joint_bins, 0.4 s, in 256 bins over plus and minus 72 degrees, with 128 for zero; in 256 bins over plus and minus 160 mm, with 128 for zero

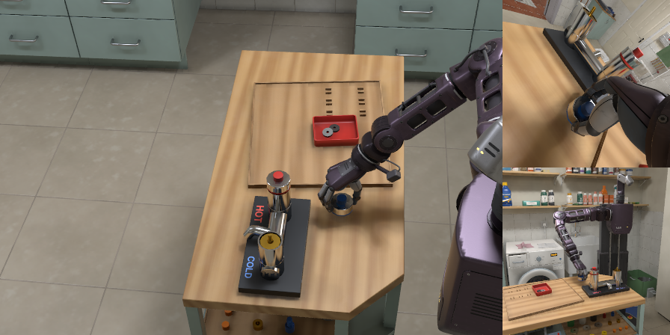R joints 74 86 -117 106 90 -13 -19, 376 -351 46, 0 0 -100, 86 52 0, 43, tips 13 11 104, 20 66 105, 4 65 105, -8 33 52, -18 33 46. Torso joints 763. Base. Camera 118 745 1319, 27 -64 -72, -94 -34 -6

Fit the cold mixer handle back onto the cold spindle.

137 124 139 144 105 107 159 88 128 129 128 128 128 128 128 128 128 128 128 127 128 129 127 128 128 128 128
